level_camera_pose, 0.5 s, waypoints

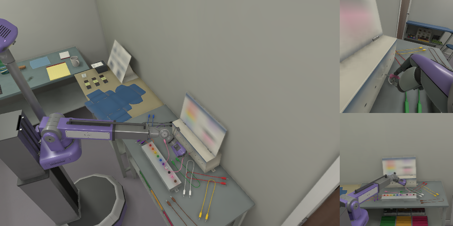R 80 1312 938, 43 87 24, 48 0 -88, 0, tips 16 44 121, 17 65 123, 7 33 70, -8 29 64, -17 31 56. Base. Camera 1392, -2 70 71, 100 3 0
R520828484543587524548500412000t500500500i500500500m500500500r500500500l500500500 B500500500

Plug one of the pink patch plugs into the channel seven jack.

R520829485543587523548500412000t504517492i501482496m500500499r500500499l501500501
